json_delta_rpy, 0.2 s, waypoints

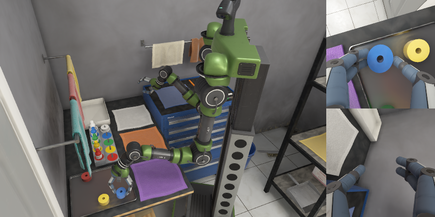R 538 -338 231, 91 -19 -37, 37 -8 93, 60, tips 0 -39 146, 12 38 147, -12 38 147. L 471 418 54, -5 34 -94, 99 15 0, 44, tips 0 31 145, 12 -30 146, -12 -31 146. Base. Camera 134 1126 1104, 14 -81 -58, -99 -17 0

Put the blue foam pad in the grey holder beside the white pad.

{"right": {"position": {"x": 0.1, "y": -0.2, "z": -0.2}, "grip": 0.47, "thumb": {"thumb_x": 0.0, "thumb_y": 0.2, "thumb_z": 0.8}, "index": {"index_x": 0.0, "index_y": -0.4, "index_z": 0.0}, "middle": {"middle_x": 0.0, "middle_y": -0.4, "middle_z": 0.0}}, "left": {"position": {"x": 9.7, "y": -23.4, "z": 18.3}, "rotation": {"roll": 0.0, "pitch": 0.1, "yaw": -7.5}, "grip": 0.34, "thumb": {"thumb_x": 0.0, "thumb_y": -0.6, "thumb_z": -0.1}, "index": {"index_x": 0.0, "index_y": 1.9, "index_z": -0.6}, "middle": {"middle_x": 0.0, "middle_y": -0.2, "middle_z": 0.0}}, "base": {"forward": 0.1, "left": 0.0, "turn_left": 0.0}}
